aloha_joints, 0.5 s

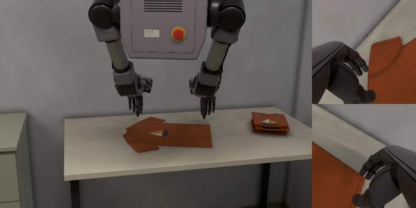R joints 24 -12 58 -16 -46 7, 613 -156 83, 0 0 -100, 100 2 0, 40, tips 15 20 125, 23 74 125, 5 75 125, -13 75 122, -34 75 109. L joints 21 -9 62 -13 -47 8, 606 190 83, 0 0 -100, -100 -3 0, 40, tips 15 -20 125, 23 -74 125, 5 -75 125, -13 -75 122, -34 -75 109. Torso joints 618. Base. Camera -1413 -126 730, 95 11 -28, 11 -99 1
[0.375, -0.162, 1.082, -0.235, -0.819, 0.138, 0.42, 0.015, -0.020, 0.125, 0.023, -0.074, 0.125, 0.005, -0.075, 0.125, -0.013, -0.075, 0.122, -0.034, -0.075, 0.109, 0.410, -0.212, 1.014, -0.274, -0.794, 0.129, 0.42, 0.015, 0.020, 0.125, 0.023, 0.074, 0.125, 0.005, 0.075, 0.125, -0.013, 0.075, 0.122, -0.034, 0.075, 0.109, 0.618, 0.000, 0.000, 0.000]

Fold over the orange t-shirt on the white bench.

[0.387, -0.153, 0.992, -0.242, -0.742, 0.161, 0.41, 0.015, -0.020, 0.124, 0.023, -0.074, 0.125, 0.005, -0.074, 0.125, -0.014, -0.075, 0.122, -0.034, -0.075, 0.110, 0.429, -0.202, 0.914, -0.286, -0.714, 0.159, 0.41, 0.015, 0.020, 0.124, 0.023, 0.074, 0.125, 0.005, 0.075, 0.125, -0.013, 0.075, 0.122, -0.034, 0.075, 0.109, 0.618, 0.000, 0.000, 0.000]
